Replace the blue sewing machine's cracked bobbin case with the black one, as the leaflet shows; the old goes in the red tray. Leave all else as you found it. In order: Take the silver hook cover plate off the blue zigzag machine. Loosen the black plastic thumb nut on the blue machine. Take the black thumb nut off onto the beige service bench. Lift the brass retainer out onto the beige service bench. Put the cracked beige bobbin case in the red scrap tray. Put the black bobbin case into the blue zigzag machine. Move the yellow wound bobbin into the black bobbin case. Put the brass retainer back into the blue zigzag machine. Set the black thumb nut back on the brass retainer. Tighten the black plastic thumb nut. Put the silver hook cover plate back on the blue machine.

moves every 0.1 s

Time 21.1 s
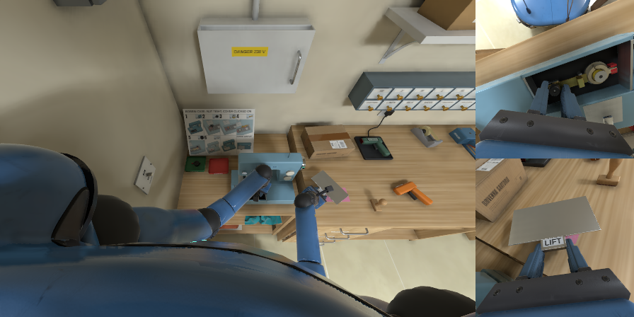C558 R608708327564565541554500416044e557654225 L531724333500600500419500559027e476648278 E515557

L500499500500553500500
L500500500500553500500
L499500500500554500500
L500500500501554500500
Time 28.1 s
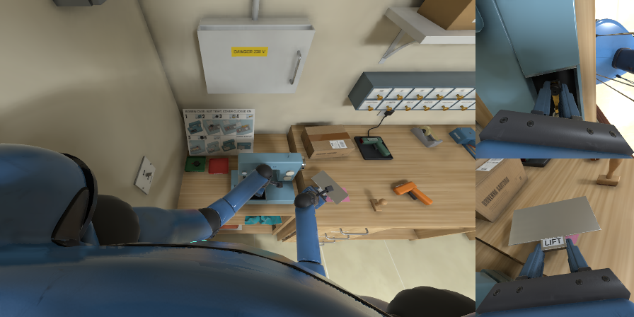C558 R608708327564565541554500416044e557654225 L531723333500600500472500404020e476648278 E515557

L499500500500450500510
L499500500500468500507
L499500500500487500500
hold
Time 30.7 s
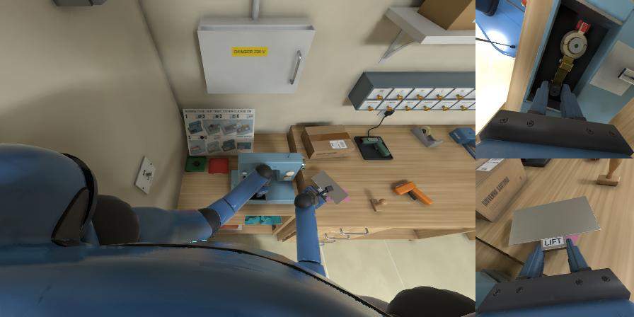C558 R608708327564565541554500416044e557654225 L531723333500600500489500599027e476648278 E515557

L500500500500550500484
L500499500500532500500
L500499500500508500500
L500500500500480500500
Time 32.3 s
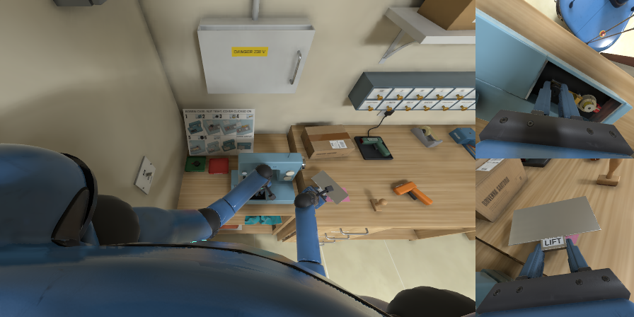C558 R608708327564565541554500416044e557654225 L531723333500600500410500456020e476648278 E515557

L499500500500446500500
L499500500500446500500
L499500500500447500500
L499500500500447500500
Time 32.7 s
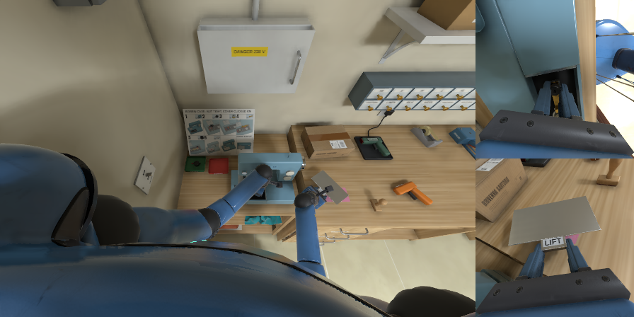C558 R608708327564565541554500416044e557654225 L531723333500600500472500404020e475648278 E515557

L499500500500450500510
L499500500500468500507
L499500500500487500500
hold
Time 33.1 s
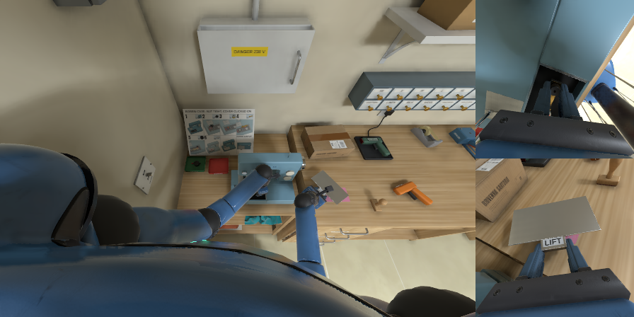C558 R608708327564565541554500416044e557654225 L530723333500600500522500402025e475648278 E515557

hold
hold
hold
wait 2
L500499500500523500500
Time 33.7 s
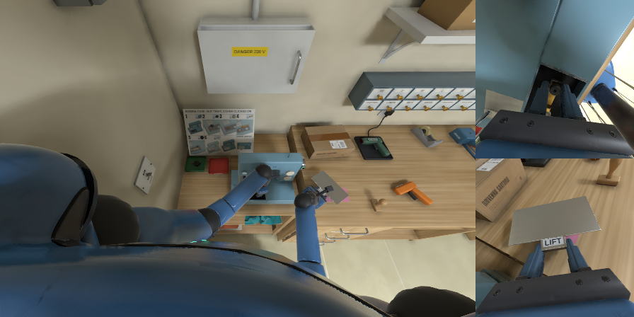C558 R608708327564565541554500416044e557654225 L530723333500600500522500402027e475648277 E515557

L500499500500546500500
L500500500500553500500
L500500499500554500500
L500500499500554500500
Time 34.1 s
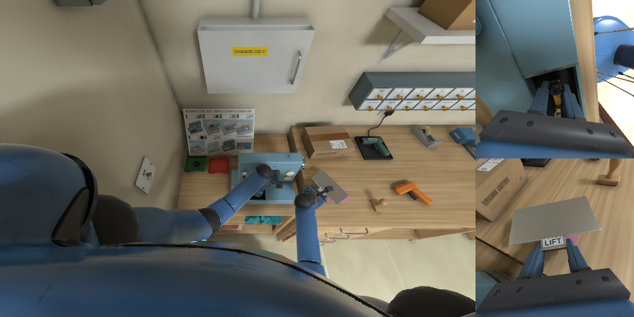C558 R608708327564565541554500416044e557654225 L531723333500600500448500415027e476648277 E515557

L500500500500553500500
L500499500500554500500
L500499500500554500500
L500500500500554500500
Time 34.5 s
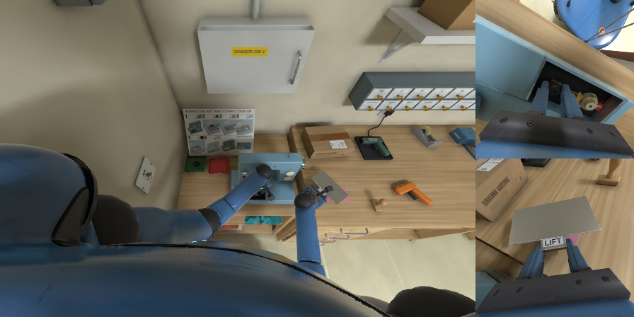C558 R608708327564565541554500416044e557654225 L531723333500600500404500471027e475648277 E515557

L500500500500553500500
L500500500500553500500
L500500499500554500500
L500499499500554500500
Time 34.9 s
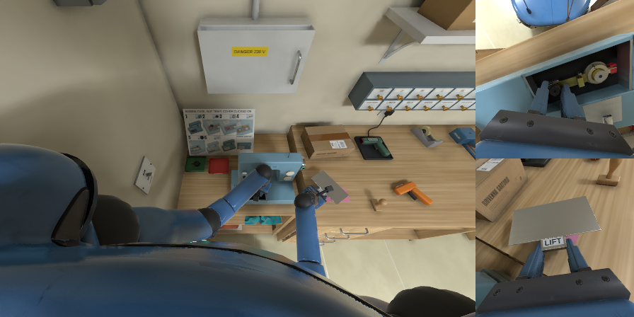C558 R608708327564565541554500416044e557654225 L531723333500600500419501559027e476648278 E515557

L499499500500554500500
L499500500500554500500
L500500500501553500500
L500500500501553500500
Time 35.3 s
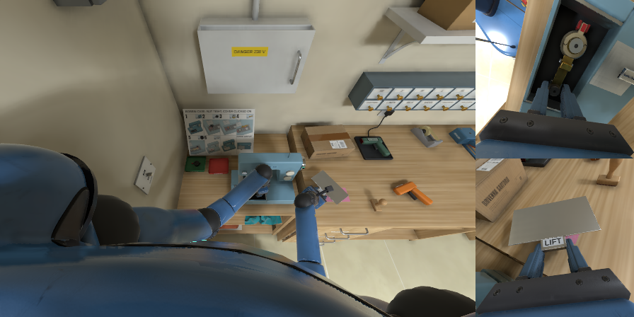C558 R608708327564565541554500416044e557654225 L531723333500600500489500599027e476648277 E515557

L500500500500550500484
L500499500500532500500
L500499500500509500500
L500500499500480500500
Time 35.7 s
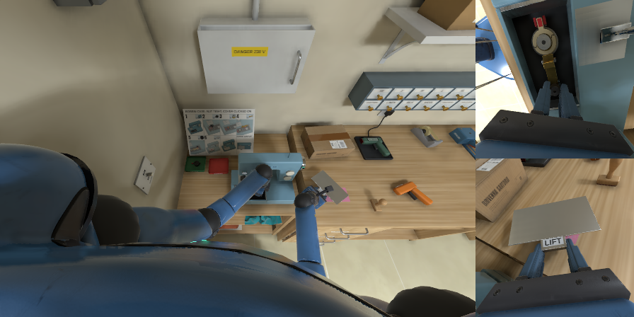C558 R608708327564565541554500416044e557654225 L531723333500600500536500593020e476648278 E515557

L500500500500457500500
L500500500500448500500
L500500500500446500500
L500500500500446500500
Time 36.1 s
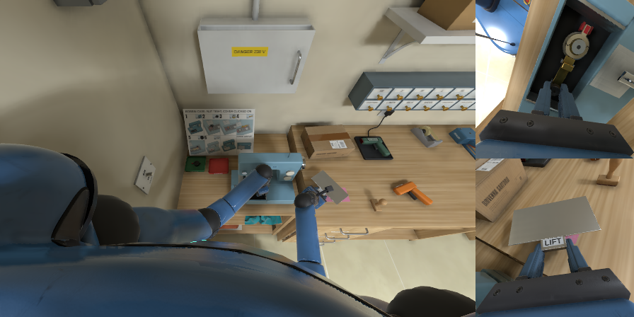C558 R608708327564565541554500416044e557654225 L531723333500600500464500593019e476648278 E515557

L500500500500447500500
L500500500500447500500
L500500500500446500500
L500500500500446500500
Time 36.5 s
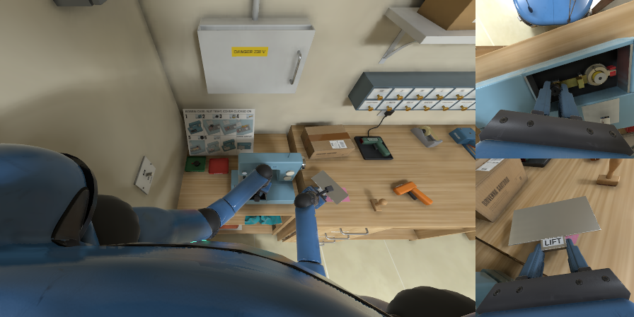C558 R608708327564565541554500416044e557654225 L531723333500600500407500537019e476648278 E515557

L500500500500446500500
L500500500500446500500
L499500500500446500500
L499500500500446500500
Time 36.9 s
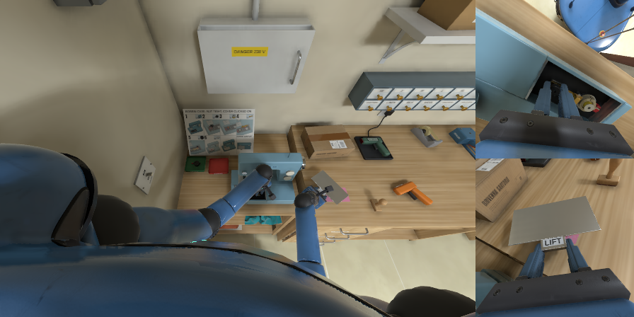C558 R608708327564565541554500416044e557654225 L531723333500600500410500456019e476648278 E515557

L499500500500447500500
L499500500500447500500
L499500500500446500500
L499500500500446500500
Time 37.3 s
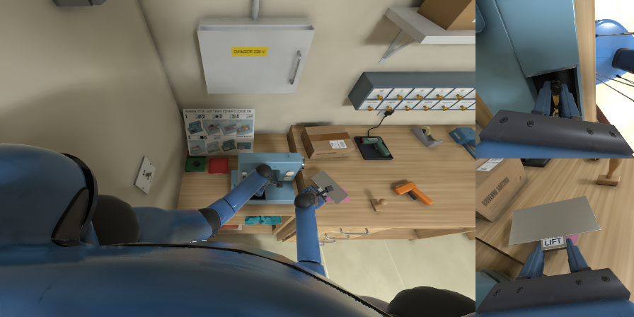C558 R608708327564565541554500416044e557654225 L531723333500600500462500408019e475648278 E515557

L499500500500450500510
L499500500500468500508
L499500500500487500500
hold
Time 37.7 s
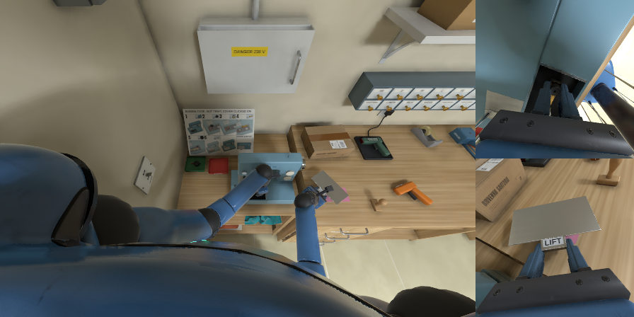C558 R608708327564565541554500416044e557654225 L531723333500600500522500402019e475648278 E515557

hold
hold
hold
hold
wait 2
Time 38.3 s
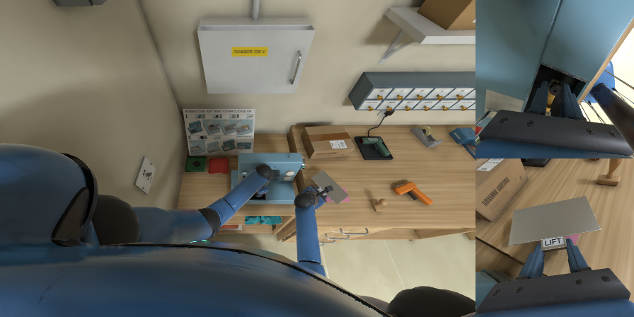C558 R608708327564565541554500416044e557654225 L530723333500600500522500402027e475648278 E515557

L500500500500523500500
L500500500500546500500
L500499500500553500500
L500499499500554500500
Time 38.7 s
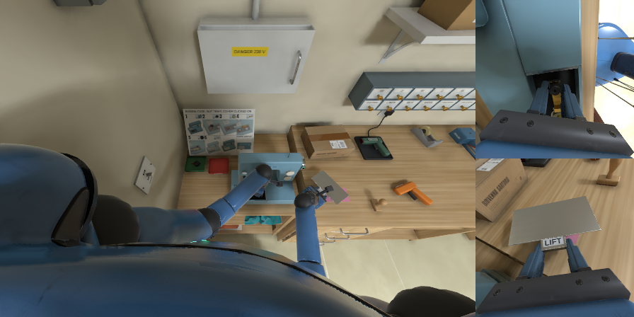C558 R608708327564565541554500416044e557654225 L531723334500600500458500409027e476648278 E515557

L500500499500554500500
L500500500500554500500
L500500500500554500500
L500500500500553500500
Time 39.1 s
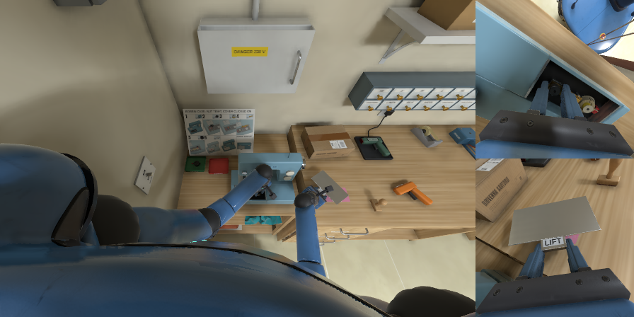C558 R608708327564565541554500416044e557654225 L531723333500600500404500470027e476648278 E515557

L499500500500553500500
L500499500500554500500
L500499499500554500500
L500500499500554500500
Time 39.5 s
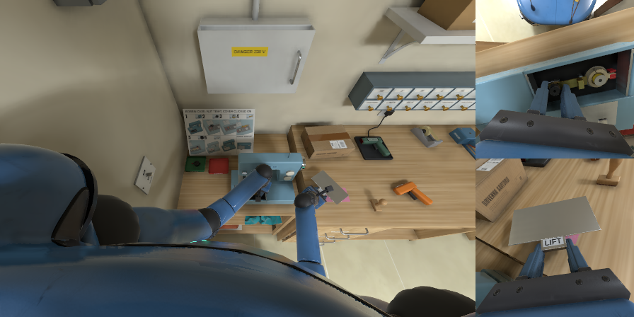C558 R608708327564565541554500416044e557654225 L531723333500600500414500550027e476648278 E515557

L500500500500554500500
L500499500500554500500
L500500500500553500500
L499500500500553500500
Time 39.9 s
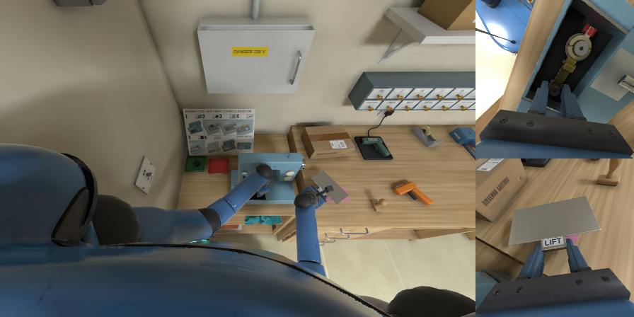C558 R608708327564565541554500416044e557654225 L531723333500600500479500598027e476648278 E515557

L500499500500554500500
L500500499500550500484
L500500500500532500500
L499500500500509500500
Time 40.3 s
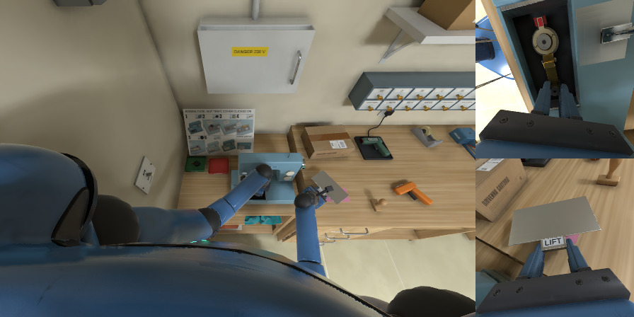C558 R608708327564565541554500416044e557654225 L531723333500600499537501593020e476648278 E515557

L500499500500480500500
L500499500501457500500
L500499500501448500500
L500499500500446500500
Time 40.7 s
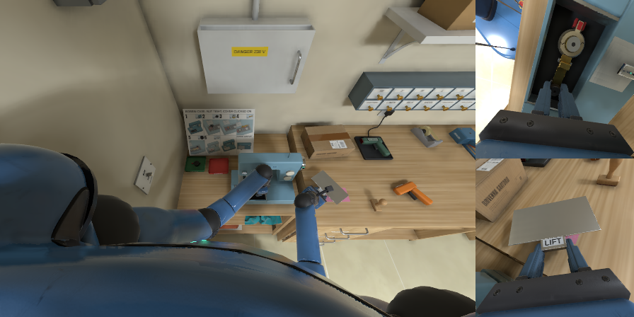C558 R608708327564565541554500416044e557654225 L531723333500600500474500597019e476648277 E515557

L500499500500446500500
L500499500500446500500
L500500500500446500500
L500500500500446500500
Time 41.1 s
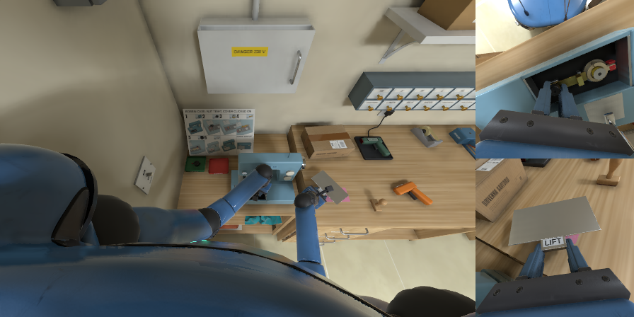C558 R608708327564565541554500416044e557654225 L531723333500600500411500546019e476648278 E515557

L500500500500446500500
L499500500500446500500
L499500500500447500500
L499500500500447500500
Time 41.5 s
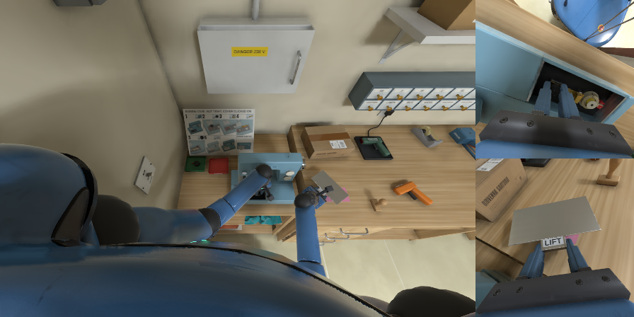C558 R608708327564565541554500416044e557654225 L531723333500600500406500466019e476648278 E515557

L499500500500446500500
L499500500500446500500
L499500500500446500500
L499500500500446500500
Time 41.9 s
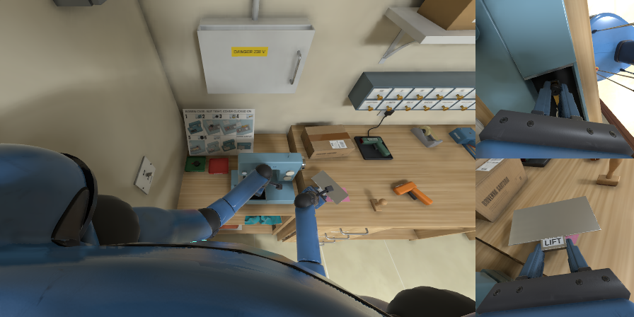C558 R608708327564565541554500416044e557654225 L531723333500600500462500407019e475648278 E515557

L499500500500446500500
L499500500500450501510
L499500500500468501508
L499499500500488500500
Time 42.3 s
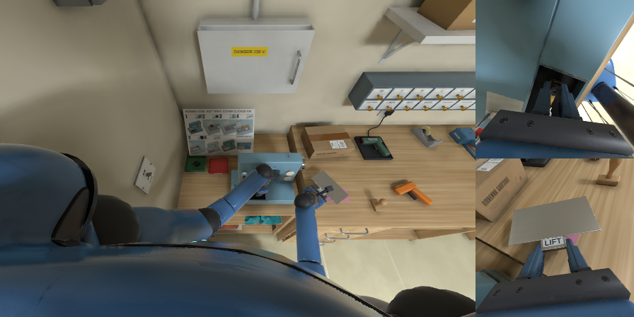C558 R608708327564565541554500416044e557654225 L531723334500600500521500402020e476648278 E515557

hold
hold
hold
hold
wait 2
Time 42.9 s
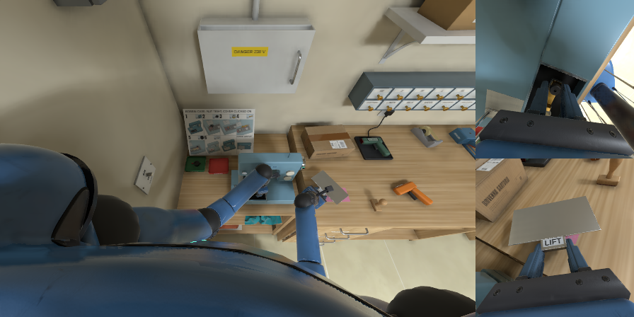C558 R608708327564565541554500416044e557654225 L530723333500600500521500402027e476648278 E515557

L500500500500523500500
L500500500500546500500
L500500499500553500500
L500500499500553500500
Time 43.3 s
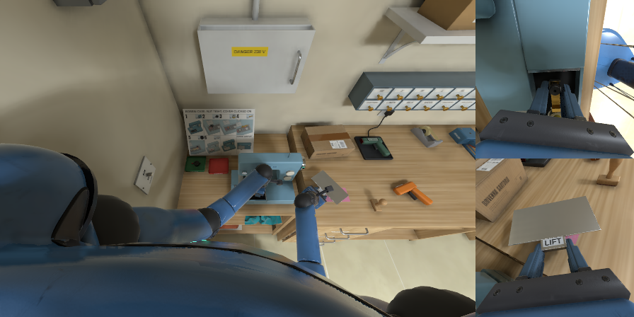C558 R608708327564565541554500416044e557654225 L531723333500600500467500406027e476648278 E515557

L500500500500553500500
L500499500500554500500
L500499500500554500500
L500500500500553500500
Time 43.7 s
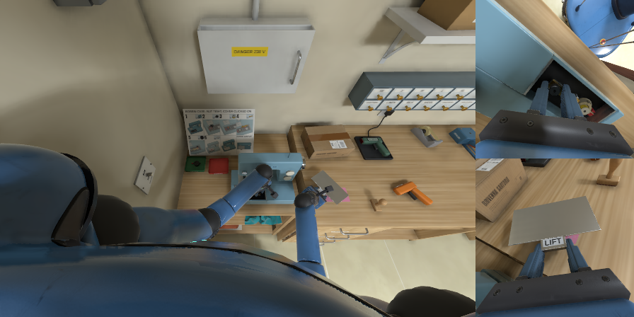C558 R608708327564565541554500416044e557654225 L531723333500600500408500461027e476648278 E515557

L500500500500553500500
L500500500500554500500
L500500500500554500500
L500499499500554500500
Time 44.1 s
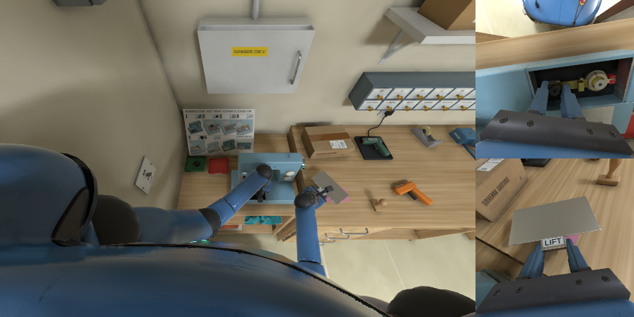C558 R608708327564565541554500416044e557654225 L531723334500600500409500541027e476648278 E515557

L499499499500554500500
L499500500500554500500
L500500500500553500500
L500499500500553500500
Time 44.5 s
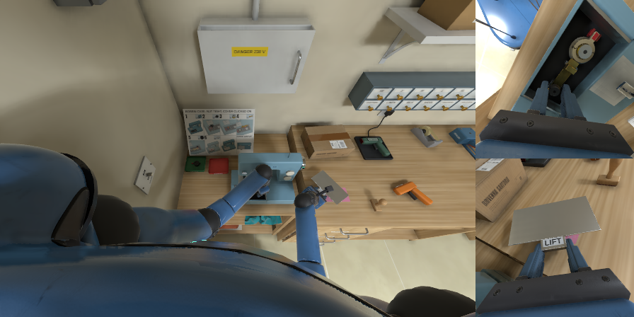C558 R608708327564565541554500416044e557654225 L531723333500600500469500595027e475648277 E515557

L500499500500554500500
L500500500500550500473
L500500500500532500500
L500500500500509500500
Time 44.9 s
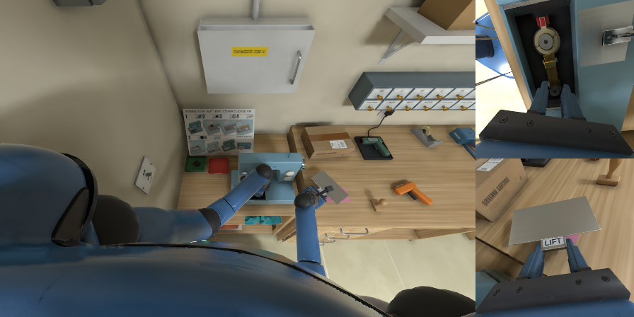C558 R608708327564565541554500416044e557654225 L531723333500600500536500593027e476648278 E515557

L500500500500480500500
L500500499500457500500
L500499500500448500500
L500499500500446500500
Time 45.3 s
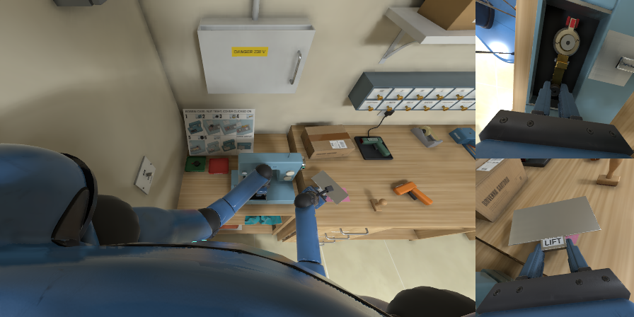C558 R608708327564565541554500416044e557654225 L531723333500600500494500600019e476648278 E515557

L500499500500446500500
L500499500500447500500
L500499500500446500500
L500500500500446500500
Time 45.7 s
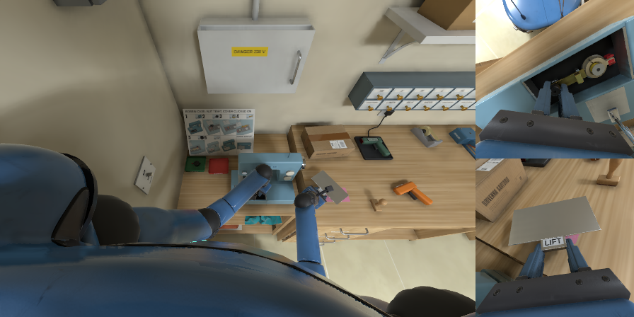C558 R608708327564565541554500416044e557654225 L531723333500600500416500555019e475648277 E515557

L500500500500447500500
L500500500500446500500
L500500500500446500500
L499500500500446500500
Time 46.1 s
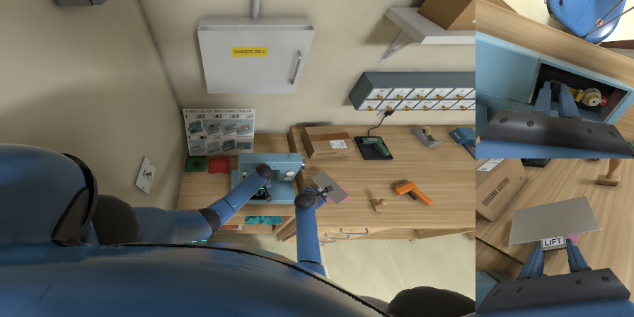C558 R608708327564565541554500416044e557654225 L531723333500600500403500475019e476648278 E515557

L499500500500446500500
L499500500500446501500
L499500500500447500500
L499500500500447500500
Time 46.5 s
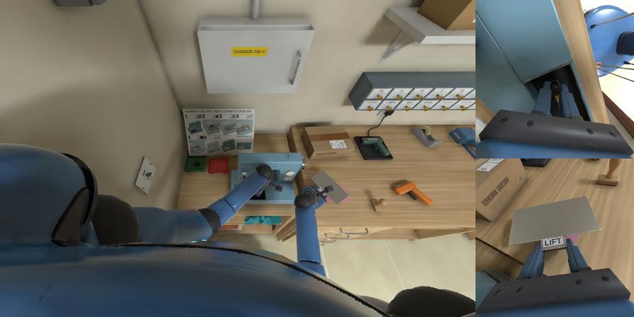C558 R608708327564565541554500416044e557654225 L531723333500600500453500412019e475648277 E515557

L499500500500446500500
L500500500500450500500
L500498500500468500500
L499497500500488500500
